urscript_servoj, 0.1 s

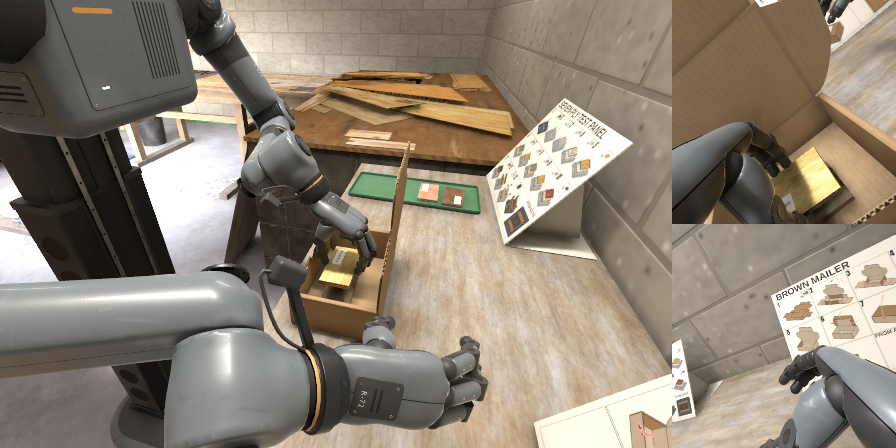R joints 11 60 -33 104 77 -13 50, 605 -208 154, 20 86 -47, 98 -22 0, 70, tips 17 4 124, 28 90 125, 6 90 125, -16 90 121. L joints 20 28 -65 111 -6 -81 74, 460 6 64, 1 0 -100, -100 1 -1, 51, tips 16 -9 124, 26 -77 124, 6 -77 125, -14 -42 56. Torso joints 735. Base. Camera 572 -460 454, -22 82 -53, 96 26 0
servoj([0.1908, 1.0451, -0.5679, 1.8184, 1.3394, -0.2194, 0.8762]) # right
rq_move(69) # right
set_thumb([0.017, 0.004, 0.124]) # right
set_index([0.028, 0.090, 0.125]) # right
set_middle([0.006, 0.090, 0.125]) # right
set_ring([-0.016, 0.090, 0.121]) # right
servoj([0.3530, 0.4913, -1.1319, 1.9415, -0.1092, -1.4092, 1.2859]) # left
rq_move(119) # left
set_thumb([0.016, -0.009, 0.124]) # left
set_index([0.026, -0.077, 0.124]) # left
set_middle([0.006, -0.077, 0.125]) # left
set_ring([-0.014, -0.042, 0.056]) # left
set_torso([0.735])
set_base([0.000, 0.000, 0.0000])

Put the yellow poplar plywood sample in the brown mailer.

servoj([0.1897, 1.0457, -0.5670, 1.8198, 1.3389, -0.2195, 0.8770]) # right
rq_move(70) # right
servoj([0.3453, 0.4893, -1.1582, 1.8785, -0.1354, -1.3450, 1.3201]) # left
rq_move(159) # left
set_thumb([0.017, -0.024, 0.123]) # left
set_index([0.026, -0.070, 0.124]) # left
set_middle([0.006, -0.072, 0.123]) # left
set_ring([-0.013, -0.042, 0.056]) # left
set_base([0.000, 0.000, -0.0001])
